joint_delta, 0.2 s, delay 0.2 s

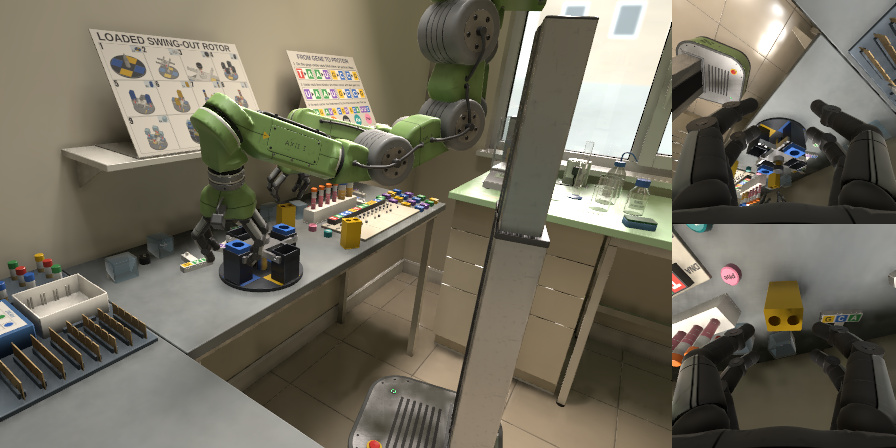R joints -21 -4 54 49 17 -106 -3, 572 -85 131, 29 -19 -94, 56 83 0, 64, tips 19 -40 146, 18 40 146, -18 40 147, -18 -40 146. L joints 48 -6 61 53 75 -150 -141, 403 471 185, 9 -22 -97, 94 35 1, 58, tips 18 37 146, 18 -37 147, -18 -37 146, -18 36 146. Torso joints 816. Base. Camera -13 1083 527, 31 -88 -35, -93 -35 7

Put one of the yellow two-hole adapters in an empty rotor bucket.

R510533446473470568467501t500500500i500500500m500500500r500500500 L500500500500500500500499t500500500i500500500m500500500r500500500 B500500500
